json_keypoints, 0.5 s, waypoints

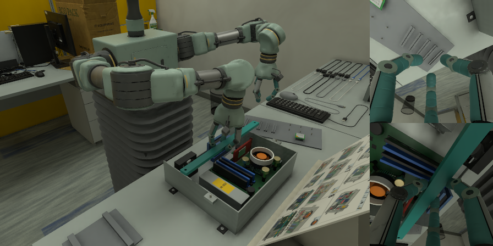R 463 3 129, -10 0 -99, -99 -1 10, 35, tips 0 -15 150, 22 21 153, -22 21 153. L 398 331 165, 0 0 -100, 0 -100 0, 33, tips 0 25 146, 21 -13 146, -21 -13 146. Base. Camera 840 -520 587, -63 59 -51, 69 72 -2
{"right": {"points": [474.9, 3.6, 248.1, 490.1, 3.7, 126.0, 435.7, 3.0, 131.5], "thumb": [0.0, -14.6, 150.3], "index": [22.0, 21.4, 152.8], "middle": [-22.2, 21.2, 152.6]}, "left": {"points": [398.3, 330.5, 285.3, 398.0, 303.8, 165.3, 398.0, 357.3, 165.3], "thumb": [0.0, 25.2, 146.2], "index": [21.0, -12.6, 146.2], "middle": [-21.0, -12.6, 146.2]}, "base": [0.0, 0.0, 0.000]}

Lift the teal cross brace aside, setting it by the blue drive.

{"right": {"points": [435.1, 2.6, 220.0, 442.4, 2.6, 98.7, 403.8, 2.5, 102.6], "thumb": [0.0, 15.3, 131.6], "index": [12.1, 3.8, 148.4], "middle": [-12.8, 4.1, 148.5]}, "left": {"points": [398.0, 331.2, 285.0, 398.0, 304.5, 165.0, 397.9, 358.1, 165.0], "thumb": [0.0, 25.3, 146.2], "index": [21.3, -12.8, 146.4], "middle": [-21.3, -12.8, 146.4]}, "base": [0.0, -0.1, 0.000]}
